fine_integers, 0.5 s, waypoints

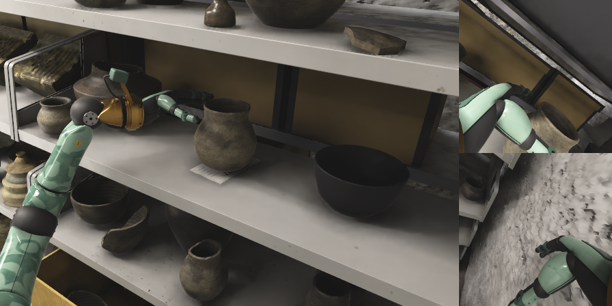R 500 -184 1248, 0 0 -100, 100 0 0, 81, tips 13 -10 103, 18 89 104, 3 90 105. L 393 487 1413, 92 -38 -10, -39 -92 0, 81, tips 13 19 99, 18 -97 100, 3 -97 101. Camera 280 -193 1661, 21 87 -44, 98 -21 5
49994,-18428,124769,-22204,-22215,42,8060,1259,-1032,10331,1784,8896,10429,337,8961,10529,39284,48652,141256,21117,-4224,19058,8060,1349,1888,9910,1766,-9735,9981,333,-9747,10077

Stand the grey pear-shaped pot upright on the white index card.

49995,-18435,124767,-22204,-22209,48,8060,1258,-1031,10331,1784,8896,10429,337,8961,10529,30720,51623,141732,21054,-3837,19710,8060,1325,1886,9917,1782,-9747,9938,338,-9793,10118
